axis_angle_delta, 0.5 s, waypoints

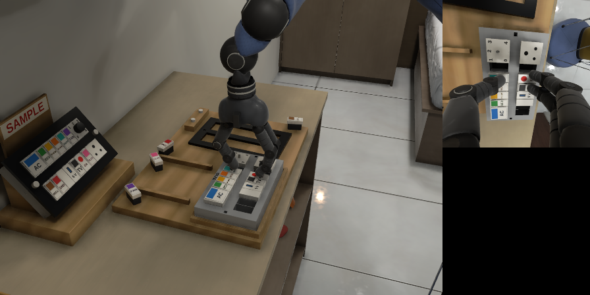R 692 12 99, -9 1 -100, -98 17 9, 45, tips 0 -33 176, 15 34 178, -15 34 178. Base. Camera 587 876 697, 16 -83 -54, -98 -18 -1

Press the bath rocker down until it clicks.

position: 0.0 0.0 0.1; rotation: 0.17 0.98 0.09 1.1; gripper: 6.1; thumb: 0.0 -1.5 0.2; index: 0.0 0.3 0.0; middle: 0.0 0.3 0.0
base: 0.0 0.0 0.0
